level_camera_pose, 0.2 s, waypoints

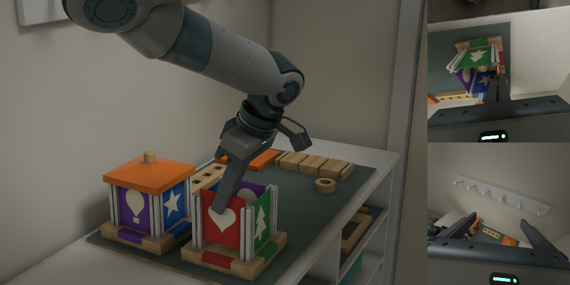R 234 -46 1244, -85 50 18, 20 0 98, 128. L 8 447 921, -34 92 19, -49 0 -87, 2. Camera 577, 0 34 94, 100 1 0
R558489561415550518520500598128 L502612480466592519451500413002

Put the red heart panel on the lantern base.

L502616480467592519450500413000
